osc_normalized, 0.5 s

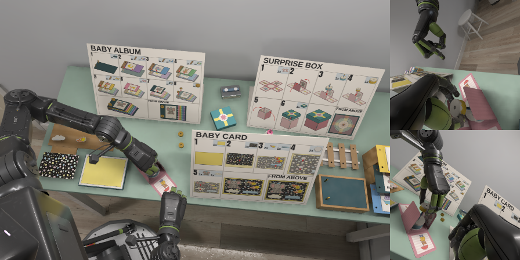R 365 65 113, 23 45 -86, 52 69 50, 0, tips 21 44 80, 18 45 123, 6 44 75, -10 40 66, -22 38 59. L 350 208 81, 24 7 -97, -31 95 -1, 32, tips 15 -24 124, 23 -74 125, 6 -67 125, -10 -41 59, -21 -40 54. Base. Camera 328 -180 1147, 20 37 -91, 88 -47 0

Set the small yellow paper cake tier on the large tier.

[0.000, 0.000, 0.000, 0.000, 0.000, 0.000, 1.00, 0.000, 0.000, 0.000, 0.000, 0.000, 0.000, 0.000, 0.000, 0.000, 0.000, 0.000, 0.000, 0.000, 0.000, 0.000, -0.002, -0.005, -0.073, 0.000, 0.000, 0.000, 0.66, 0.000, 0.000, 0.000, 0.000, 0.000, 0.000, 0.000, 0.000, 0.000, 0.000, 0.000, 0.000, 0.000, 0.000, 0.000, 0.000, 0.000, 0.000]
